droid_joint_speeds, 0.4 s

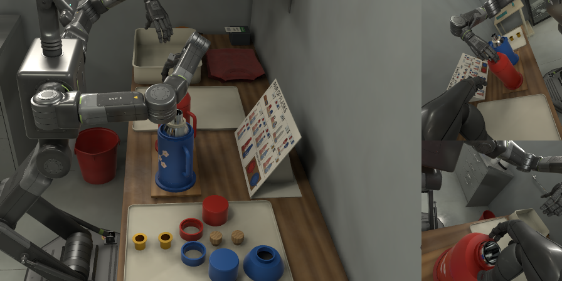R joints 93 2 -74 71 118 -85 -58, 397 122 293, 0 0 -100, -63 78 0, 68, tips 15 5 125, 23 87 126, 6 88 125, -10 41 66, -21 40 60. L joints 147 89 -115 102 126 -94 -42, 326 406 370, 0 0 -100, -42 91 0, 96, tips 15 30 112, 21 -123 113, 4 -123 114, -12 -124 110, -29 -119 90. Torso joints 318. Base. Camera 341 -1526 1181, 10 82 -57, 99 -10 4

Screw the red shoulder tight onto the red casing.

[-0.01, -0.06, 0.02, -0.11, 0.03, -0.13, -0.19, 0.30, 0.000, 0.000, 0.000, 0.000, 0.000, 0.000, 0.000, 0.000, 0.000, 0.000, 0.000, 0.000, 0.000, 0.000, 0.000, 0.00, 0.00, 0.00, 0.00, 0.00, 0.00, 0.00, 0.00, 0.000, 0.000, 0.000, 0.000, 0.000, 0.000, 0.000, 0.000, 0.000, 0.000, 0.000, 0.000, 0.000, 0.000, 0.000, 0.000, 0.000, 0.000, 0.000]
